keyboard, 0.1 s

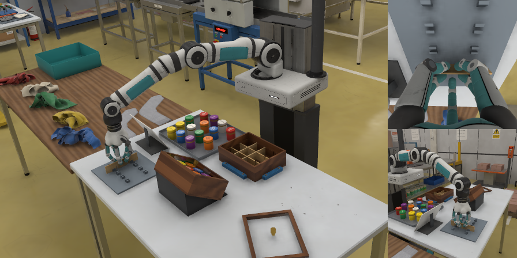R -417 999 1633, 0 100 1, -96 0 27, 27, tips 0 -21 147, 20 -6 147, 12 17 147, -13 17 147, -20 -7 147. Base. Camera 1044, -5 48 88, 99 10 0

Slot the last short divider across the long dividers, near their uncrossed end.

> x9 thumb 0 3 0 index -3 1 0 middle -2 -3 0 ring 1 -3 0 little 3 1 0
